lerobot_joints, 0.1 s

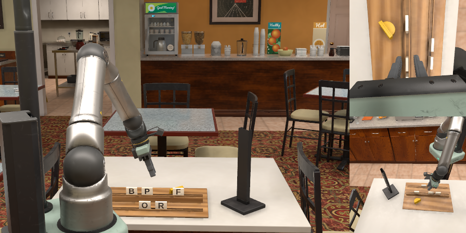R joints -68 40 -20 104 -11 35 88, 414 377 131, 29 -15 -94, -43 -90 1, 27. Torso joints 577. Base. Camera -280 -1152 729, 45 87 -22, 89 -46 -1
{"j1.pos": -68.1, "j2.pos": 39.7, "j3.pos": -19.8, "j4.pos": 104.2, "j5.pos": -11.3, "j6.pos": 35.0, "j7.pos": 87.8, "grip.pos": 24, "t1.pos": 577.2, "forward.pos": 0.0, "left.pos": 0.0, "turn_left.pos": 0.0}

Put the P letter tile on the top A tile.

{"j1.pos": -71.7, "j2.pos": 43.3, "j3.pos": -20.9, "j4.pos": 103.8, "j5.pos": -10.1, "j6.pos": 34.0, "j7.pos": 93.9, "grip.pos": 24, "t1.pos": 577.3, "forward.pos": -0.1, "left.pos": 0.1, "turn_left.pos": 0.0}
